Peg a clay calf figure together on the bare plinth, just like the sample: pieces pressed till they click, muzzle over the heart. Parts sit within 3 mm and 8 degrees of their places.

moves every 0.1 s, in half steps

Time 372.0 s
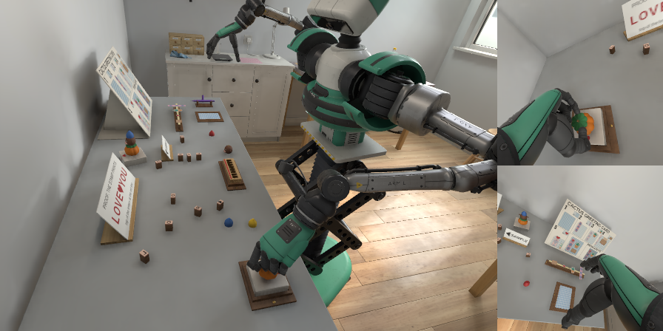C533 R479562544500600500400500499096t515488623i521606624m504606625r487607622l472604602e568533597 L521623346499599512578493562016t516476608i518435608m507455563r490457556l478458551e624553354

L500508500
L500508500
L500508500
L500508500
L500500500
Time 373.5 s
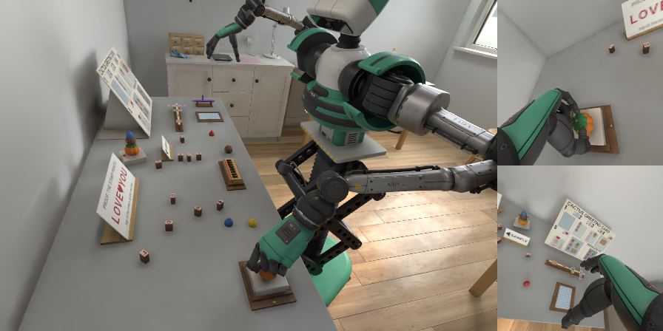C533 R479562544500600500400500499096t515488623i521606624m504606625r487607622l472604602e568533597 L521624346499599512578493562018t516477607i517433608m507455563r490457556l478458551e624552354

Lt500503500i500497500
Lt499506500i499491500m500501504r500501502l500502502
Lt500504499m500500506r500502506l500501503
Lt500502499i499495499m500500506r500501505l501502505
Lm500500506r500501503l500501504
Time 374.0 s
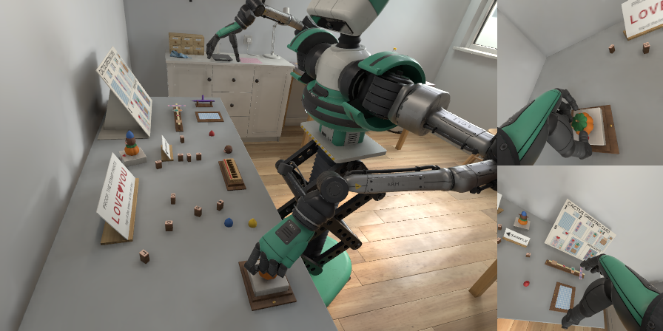C533 R479562544500600500400500499096t515488623i521606624m504606625r487607622l472604602e568533597 L521624346499599512578493562028t516483607i516424608m507456569r490459561l479460555e624552354

Lm500501505r500500502l500500503
L500498500r500500502l500500502
Lr500500502
Lr500500502l500500501
L500496500r500500502l500500501
L502488500
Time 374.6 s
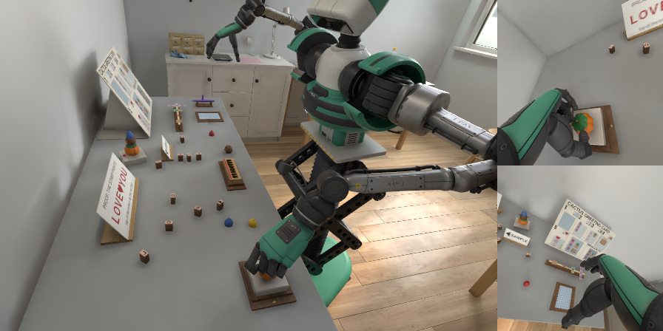C533 R479562544500600500400500499096t515488623i521606624m504606625r487607622l472604602e568533597 L521624346499599512578493562027t516483606i516424607m507457574r490459565l478460558e624552354

L502476500r500501501
L500462500m500500501r500501501
L500452500l501501501
L500448500
L500452500
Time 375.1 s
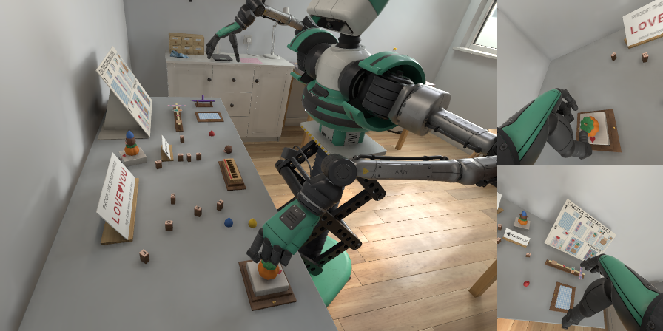C533 R479562544500600500400500499096t515488623i521606624m504606625r487607622l472604602e568533597 L521613346499599512578493562027t516483606i516424607m507457575r490460566l479461560e626552355

L500460500
L500472500
hold
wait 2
Li500500501
Lt501501504i500497506m499500504
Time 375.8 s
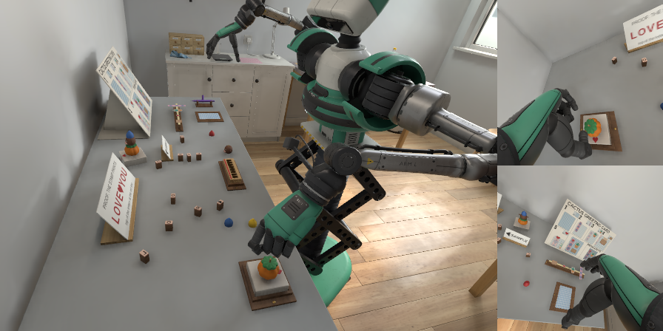C533 R479562544500600500400500499096t515488623i521606624m504606625r487607622l472604602e568533597 L521609346499599512578493562027t516483607i516424608m506457575r490460566l479461560e627552356

Lt502508512i501487514m499495522
Lt501518517i503477516m498471544
Lt496526512i505477510m499448544
Lt498521504i505488503m498449526
Lt499510499i505494499m503463506
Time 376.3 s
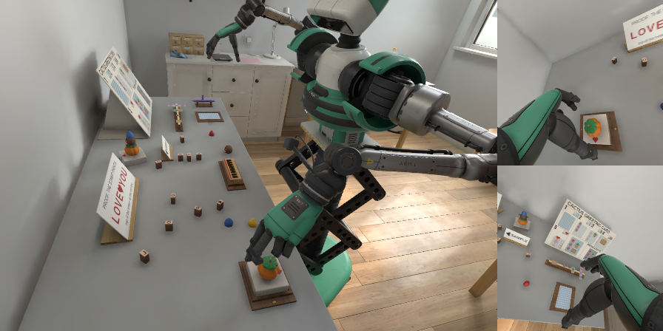C533 R479562544500600500400500499096t515488623i521606624m504606625r487607622l472604602e568533597 L521609346499599512578493562093t515510624i521397625m504406626r490460566l479461560e627552356

Lt500504499m502482500
hold
hold
hold
L500498502500502500500t500498501i500502501m500501500
L499498514496510506500t500489502i500510502m500506500
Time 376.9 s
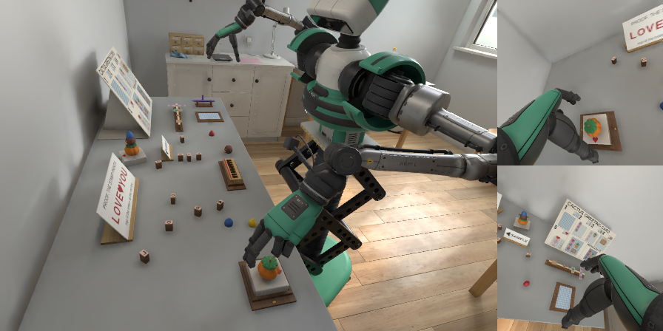C533 R479562544500600500400500499096t515488623i521606624m504606625r487607622l472604602e568533597 L521608346499599512579493562096t515511623i524395624m506394625r490460566l479461560e627552356

L497498530493518512500t500484501i500516501m500512500e520510511
L494498546492528510500t501488501m500512500e516508509
L490496556496536504500t501493500i500509499m500512500e502506500
L487496563498540500500i500510500m500512500
L487498563500542500500t500498498i500506500m500512500
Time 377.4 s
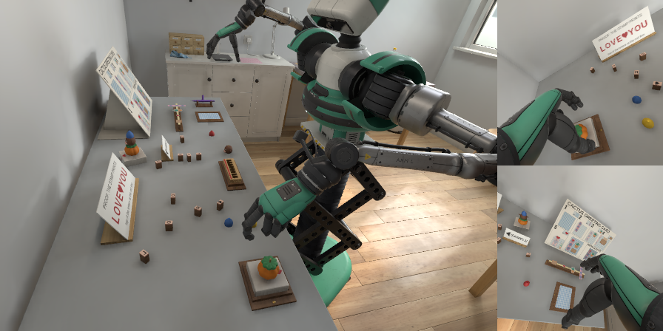C533 R479562544500600500400500499096t515488623i521606624m504606625r487607622l472604602e568533597 L519608359497600508593500538067t515496625i524416625m506413625r490460566l479461560e628553357

L487496563500542500500t500493499i500505500m500505500
L489496563500540500500t500490500i500504500m500505500
L489494565498540500500t500498500i500503500m500502500
L487494565498540500500t500492500i500507500m500507499r500499498l500500498
L487496563500540500500t500497500i500501500m500502500r500499500l500499500
